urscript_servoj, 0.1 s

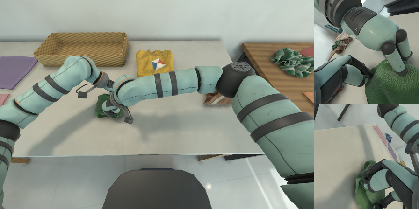R joints 96 18 -81 95 80 -56 29, 422 180 25, 12 0 -99, 6 100 1, 0, tips 13 37 103, 20 46 104, 3 46 104. L joints 53 56 -35 103 119 -87 -21, 492 162 22, 1 0 -100, 2 100 0, 0, tips 11 -43 101, 18 -41 103, 3 -44 104. Torso joints 153. Base. Head 0 45. Camera 200 2 467, 51 0 -86, 0 -100 0
servoj([1.6705, 0.3227, -1.4117, 1.6503, 1.3921, -0.9691, 0.5093]) # right
rq_move(255) # right
set_thumb([0.013, 0.037, 0.103]) # right
set_index([0.020, 0.046, 0.104]) # right
set_middle([0.003, 0.046, 0.104]) # right
servoj([0.9331, 0.9839, -0.6175, 1.8023, 2.0854, -1.5213, -0.3715]) # left
rq_move(255) # left
set_thumb([0.011, -0.043, 0.101]) # left
set_index([0.018, -0.041, 0.103]) # left
set_middle([0.003, -0.044, 0.104]) # left
set_torso([0.153])
set_base([0.000, 0.000, 0.0000])
set_head([-0.0009, 0.7799])

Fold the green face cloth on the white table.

servoj([1.6715, 0.3232, -1.4111, 1.6506, 1.3938, -0.9696, 0.5091]) # right
set_thumb([0.016, 0.058, 0.093]) # right
set_index([0.017, 0.032, 0.098]) # right
set_middle([0.004, 0.040, 0.101]) # right
servoj([0.9364, 0.9842, -0.6183, 1.8035, 2.0870, -1.5223, -0.3679]) # left
set_thumb([0.015, -0.056, 0.094]) # left
set_index([0.016, -0.031, 0.098]) # left
set_middle([0.003, -0.039, 0.102]) # left
set_head([0.0009, 0.7791])
